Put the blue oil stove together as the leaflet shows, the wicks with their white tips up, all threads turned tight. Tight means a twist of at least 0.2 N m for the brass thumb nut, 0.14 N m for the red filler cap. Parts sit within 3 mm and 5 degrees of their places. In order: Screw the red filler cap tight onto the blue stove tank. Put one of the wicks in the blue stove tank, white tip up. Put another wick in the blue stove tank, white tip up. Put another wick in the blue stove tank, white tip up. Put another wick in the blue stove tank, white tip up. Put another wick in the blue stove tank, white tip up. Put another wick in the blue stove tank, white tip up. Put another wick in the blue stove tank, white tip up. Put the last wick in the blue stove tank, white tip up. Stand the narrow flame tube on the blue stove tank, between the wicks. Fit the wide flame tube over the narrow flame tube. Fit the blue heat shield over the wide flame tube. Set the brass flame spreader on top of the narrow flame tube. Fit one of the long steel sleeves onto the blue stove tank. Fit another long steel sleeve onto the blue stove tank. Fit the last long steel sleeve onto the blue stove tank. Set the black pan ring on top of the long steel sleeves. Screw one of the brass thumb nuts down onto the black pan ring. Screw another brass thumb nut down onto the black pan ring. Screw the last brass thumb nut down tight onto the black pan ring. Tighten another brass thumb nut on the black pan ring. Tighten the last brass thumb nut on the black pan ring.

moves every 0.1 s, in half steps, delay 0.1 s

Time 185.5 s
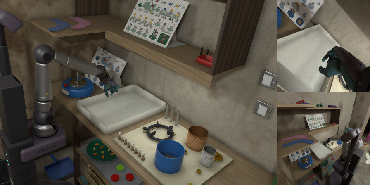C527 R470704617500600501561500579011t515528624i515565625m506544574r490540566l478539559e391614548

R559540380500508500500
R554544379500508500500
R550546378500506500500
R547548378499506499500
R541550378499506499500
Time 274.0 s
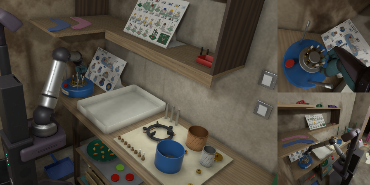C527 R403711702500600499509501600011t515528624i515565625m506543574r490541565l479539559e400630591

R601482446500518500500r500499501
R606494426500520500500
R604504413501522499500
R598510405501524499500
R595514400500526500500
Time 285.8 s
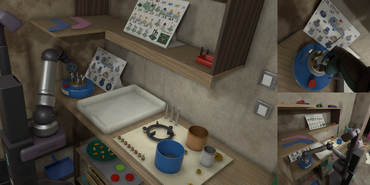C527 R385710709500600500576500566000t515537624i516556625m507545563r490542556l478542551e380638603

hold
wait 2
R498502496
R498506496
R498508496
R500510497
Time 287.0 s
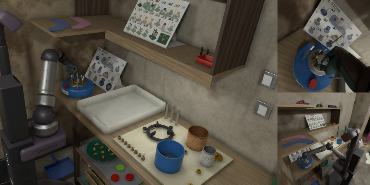C527 R385714708500600500576500565000t515537624i516556625m507545563r490542556l478542551e380638603

R500512497
R500512497
R500512497
R500510497
R500508497
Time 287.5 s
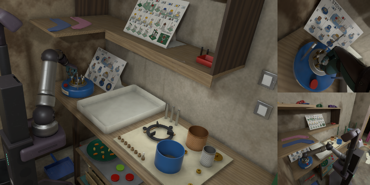C527 R385717708500600500576500566000t515537624i516556625m507545563r490542556l478542551e380639603

hold
hold
hold
Rt501508498i501491497r500501500
Rt500503499i500497499r500501500
Rt500499500i500501500r500499500
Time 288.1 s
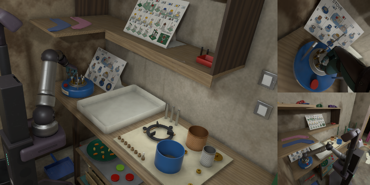C527 R385718708500600500576500566000t515537624i516557625m507545563r490542556l478542551e380639604

Rt500497500i500503500r500499500
Rt500495500i500505500
Rt500492500i499508500m500500502r500499504l500498504
Rt500494500i499506500m500499507l500499503
Rt500497500m500499505r500499507l501498506
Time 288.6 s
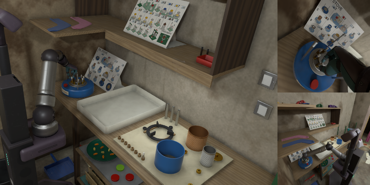C527 R385718708500600500576500566007t515531624i516562625m507545564r490541557l478541552e380639604

R500494497l500500503
R504480496m500499504r500500504l500500503
R514464494l500500502
R543454488500504500500r500500502
R574456478499506499500m500500502
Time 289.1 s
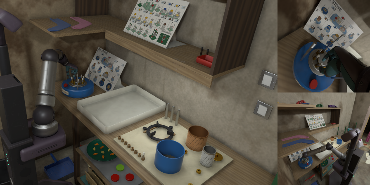C527 R386715708500600500576500566011t515528624i515566626m507542572r490541564l478540558e380638603

R603466464500508500500m500501502l501500501
R620478452500510500500
R625488441500512500500l500499501
R626498434500512500500
R621504427500512500500
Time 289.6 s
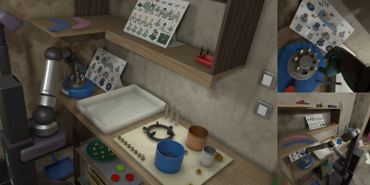C527 R406709701500600500579500561012t515528624i515566625m507543574r490540566l479540559e388632596

R618508421500512500500e539472454
R615510416500514500500
R614512412500514500500
R609514408500514500500
R606514405500514500500
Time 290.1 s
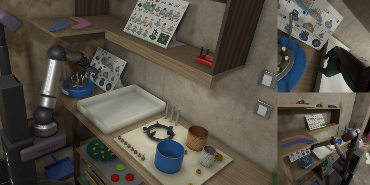C527 R432711685500600500585500553012t515528624i515566625m507543574r490540566l478539560e396626586

R603514402500516500500
R600516399500516500500
R596516395499516499500
R593516393499516499500
R590516390499518499500
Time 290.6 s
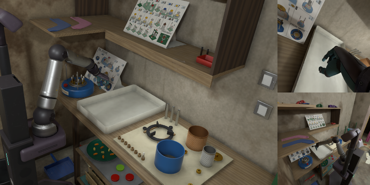C527 R454714664499600500590500543012t515528624i515566625m507543574r490540566l478539560e399622577

R587516387500518500500
R584516385500518500500
R583514383500516500500
R580516381500516500500
R577514378500518500500
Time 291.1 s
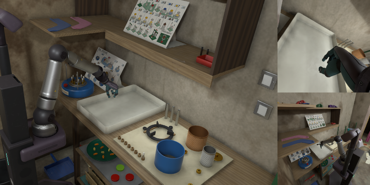C527 R473718641500600500595500531012t515528624i515566625m507543574r490540566l478539560e402619570

R573514377500518500500
R571514375500518500500
R570512374500516500500
R565512373500516500500
R562512370499516499500
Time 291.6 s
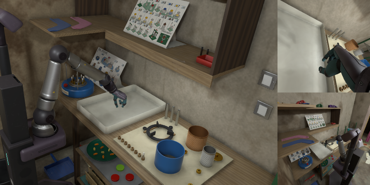C527 R489722615499600500598501519012t515528624i515566625m507543574r490540566l478539560e405618564

R560512370499518499500
R558510369501516499500
R555510369501516499500
R552510366500516500500
R549510366500516500500
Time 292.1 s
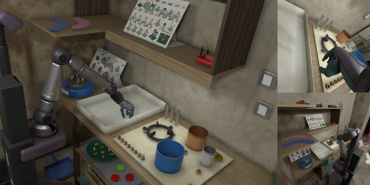C527 R502724587500600500600500507012t515528624i515566625m507543574r490540566l478539560e410618557

R549508366500516500500
R548506365500514500500
R545506365499514499500e536508440
R544508364499514499500e536510438
R541508364500512500500e535512435
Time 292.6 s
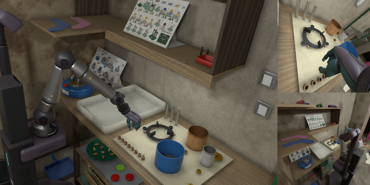C527 R513726558499600500600501496012t515528624i515566625m507543574r490540566l478539560e417619548

R541508364500512500500e534516433
R542508365500510500500e535520432
R544510369501510499500e537524430
R543514391501508499500e538526440
R540520418499508499500e539528454
